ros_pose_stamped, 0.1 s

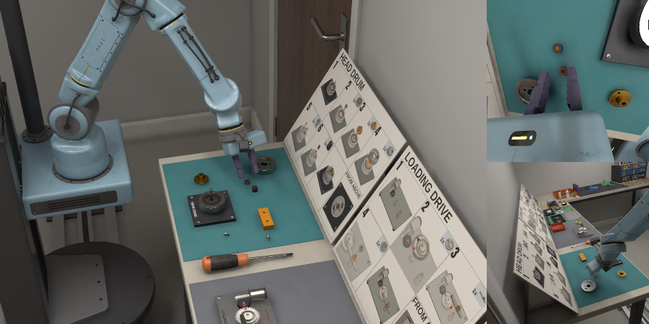R 448 -297 839, 14 -41 -90, -95 -31 -1, 28. Base. Camera 118 -1781 2006, 17 78 -60, 97 -23 -2
pose: {position: {x: 0.4477, y: -0.2967, z: 0.8386}, orientation: {x: 0.788, y: -0.575, z: 0.181, w: 0.127}}
gripper: {position: 0.0283}
base: {forward: 0.0000, left: 0.0000, turn_left: 0.000}

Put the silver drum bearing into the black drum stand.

pose: {position: {x: 0.4487, y: -0.2970, z: 0.8336}, orientation: {x: 0.788, y: -0.575, z: 0.181, w: 0.126}}
base: {forward: 0.0000, left: -0.0002, turn_left: 0.000}
